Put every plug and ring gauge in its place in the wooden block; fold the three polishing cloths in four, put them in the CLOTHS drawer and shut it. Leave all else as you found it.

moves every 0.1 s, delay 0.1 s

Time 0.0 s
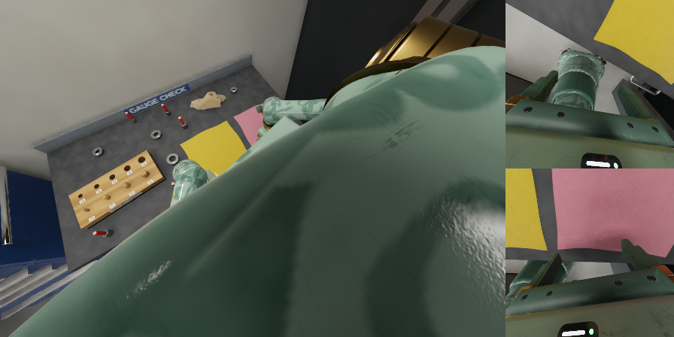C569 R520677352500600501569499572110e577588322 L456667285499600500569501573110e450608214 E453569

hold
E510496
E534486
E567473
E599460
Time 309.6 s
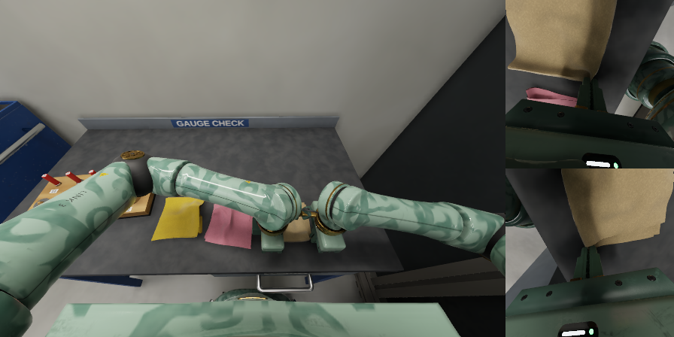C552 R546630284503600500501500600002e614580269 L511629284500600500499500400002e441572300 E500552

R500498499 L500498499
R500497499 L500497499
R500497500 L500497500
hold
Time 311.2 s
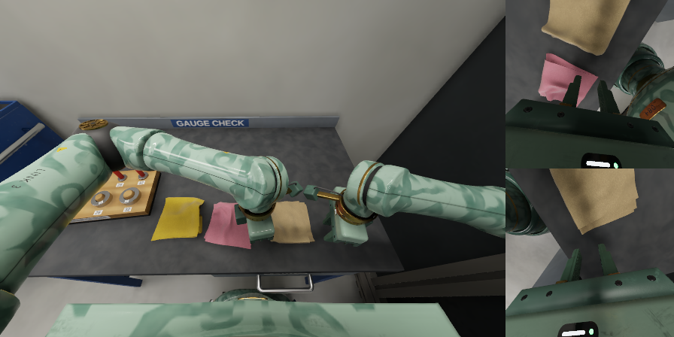C552 R550615285498600500520500598032e621568269 L502611285501600500518500402032e432556304 E500552

hold
R500500500500500500500 L500500500
hold
hold
hold
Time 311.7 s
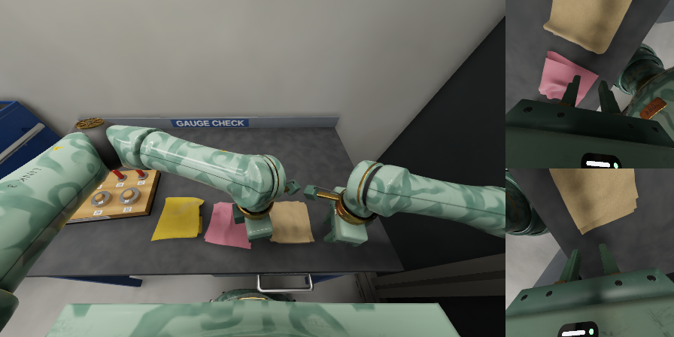C552 R550615284498600500519500598035e621568269 L501611286500600500519500402035e432556304 E500552

B498501500
B492505500
B484511500
B476517500
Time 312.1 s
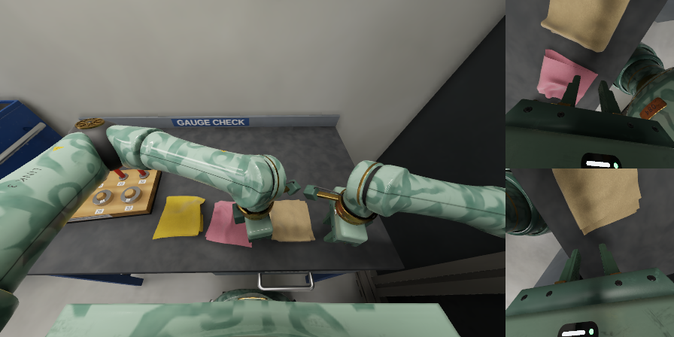C552 R550615284498600500519500598035e621568269 L501611285500600500519500402035e432556305 E500552

B469523500
B463527500
B458529500
B455531500
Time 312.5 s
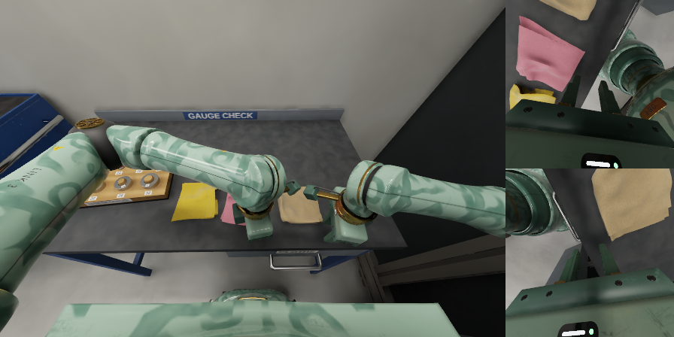C552 R550615284498600500519500598035e621568268 L501611286500600500519500402035e432556304 E500552

B454532499
B455532499
B458530500
B462527500
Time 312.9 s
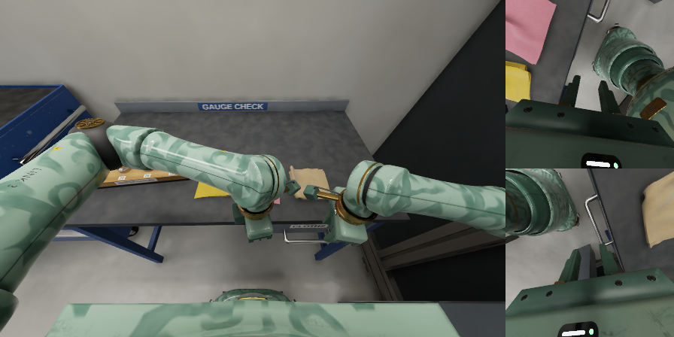C552 R550615285498600500519500598035e621568269 L502611286500600500519500402035e432556305 E500552

B466524500
B473519500
B482513500
B490507500
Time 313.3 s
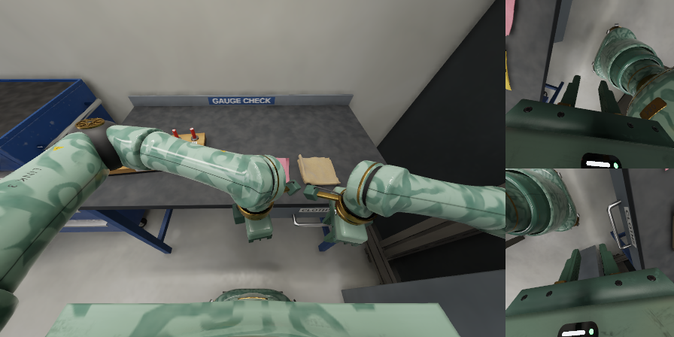C552 R550615285498600501519500598035e621568269 L502611286500600500519500402035e432556305 E500552

hold
hold
hold
hold
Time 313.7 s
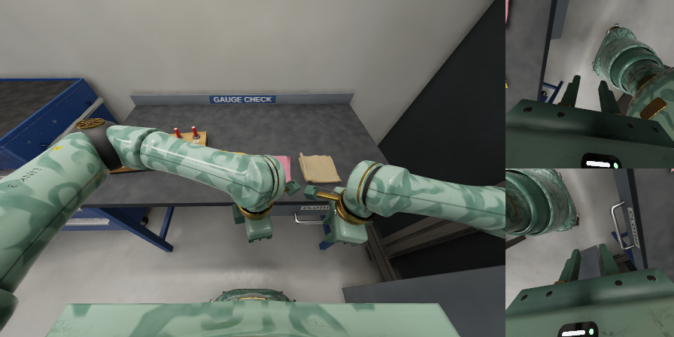C552 R550615284498600500519500598035e621568269 L501611286500600500519500402035e432556304 E500552

R500501500501500500508 L495497505500501500509
R501503501 L492494511
R500502501501500500500 L494496508
hold
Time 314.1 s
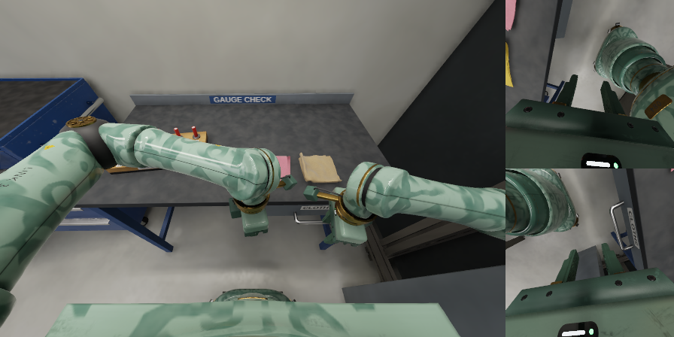C552 R550616285498600501519499598043e621569268 L499609289500600500518500402044e429555304 E500552

hold
hold
L500499500
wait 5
L499500499
hold
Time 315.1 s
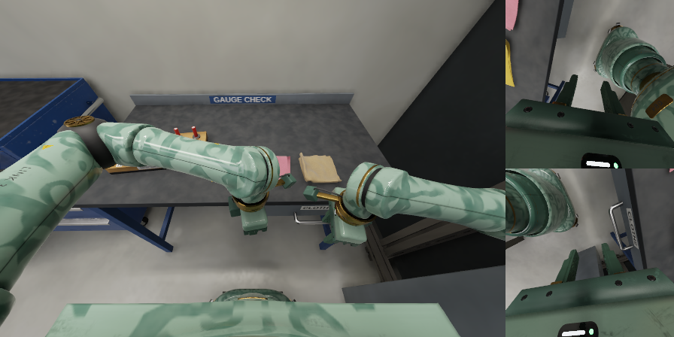C552 R550616285498600502519499598043e621569268 L499609289500600500518500402044e429555304 E500552

hold
hold
R502512500500499499503 L496498505500501500506
R505525501501498499500 L492495511500502500505
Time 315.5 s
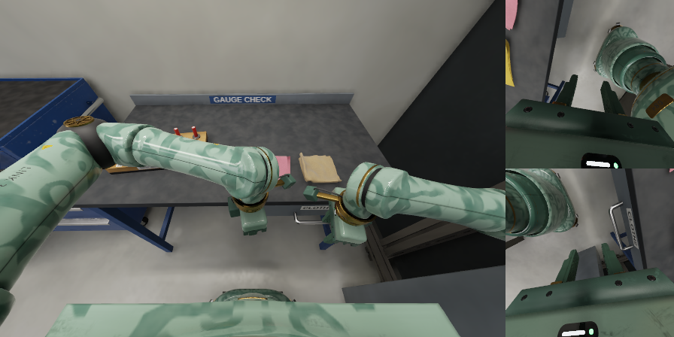C552 R551618285499600502519498598046e621570267 L498609290500600500517500402049e428555304 E500552

R508532503503498499500 L489493516
R510534505506497499500 L487493519500502500500
R509532505510497499500 L487493520
R509528506513497499500 L487494521500502500500
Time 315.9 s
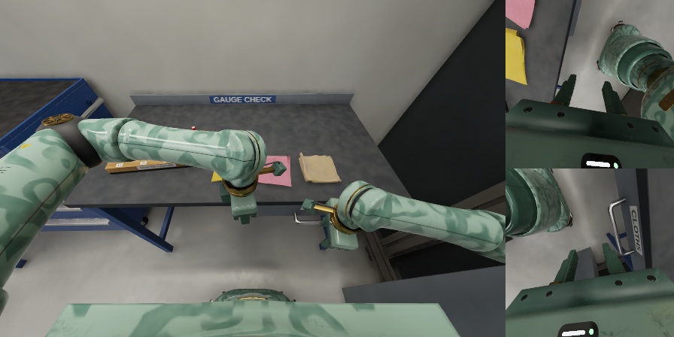C552 R554631287500600508515492599046e622575261 L494606296500600500515500401049e423553303 E500552

R509524507515497499500 L487495521500502500500e488501496
R508522507516496499500 L489495521501502500497e490502497
R507520506516496499500 L490496522501502500500e492502497
R507517506516497500500 L491497523500502501500e494500498
